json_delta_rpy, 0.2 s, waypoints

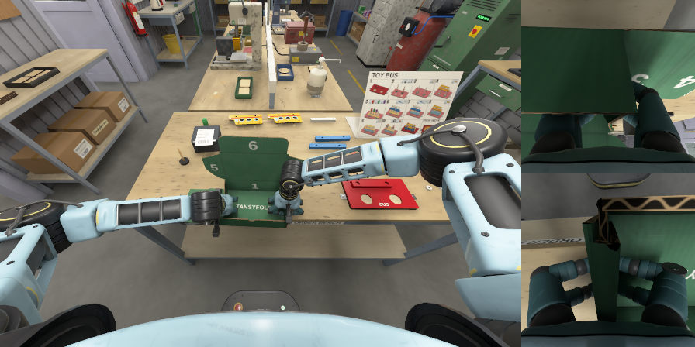R 417 -88 845, 1 0 -100, 5 100 0, 4, tips 19 -11 107, 19 9 107, -19 10 106, -19 -10 106. L 430 128 877, 49 -1 -87, 3 100 0, 0, tips 19 6 129, 19 -8 125, -19 -7 125, -19 7 125. Base. Head 0 52. Camera 126 1 1443, 62 0 -78, 0 -100 0

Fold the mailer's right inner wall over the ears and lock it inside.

{"right": {"position": {"x": -0.4, "y": 0.0, "z": 3.4}, "rotation": {"roll": 0.9, "pitch": 0.2, "yaw": 0.1}, "grip": 0.01, "thumb": {"thumb_x": 0.0, "thumb_y": 0.0, "thumb_z": -0.5}, "index": {"index_x": 0.0, "index_y": -0.4, "index_z": -0.5}, "middle": {"middle_x": 0.0, "middle_y": -0.5, "middle_z": -0.5}, "ring": {"ring_x": 0.0, "ring_y": 0.5, "ring_z": -0.6}}, "left": {"position": {"x": 0.5, "y": -0.6, "z": -3.3}, "rotation": {"roll": 0.1, "pitch": 0.4, "yaw": -0.4}, "thumb": {"thumb_x": 0.4, "thumb_y": -8.6, "thumb_z": -4.1}, "index": {"index_x": 0.0, "index_y": 7.7, "index_z": -3.7}, "middle": {"middle_x": 0.0, "middle_y": 8.3, "middle_z": -4.3}, "ring": {"ring_x": 0.0, "ring_y": -7.8, "ring_z": -3.8}}, "base": {"forward": -0.2, "left": -0.2, "turn_left": 0.0}, "head": {"pan": -0.1, "tilt": 0.0}}
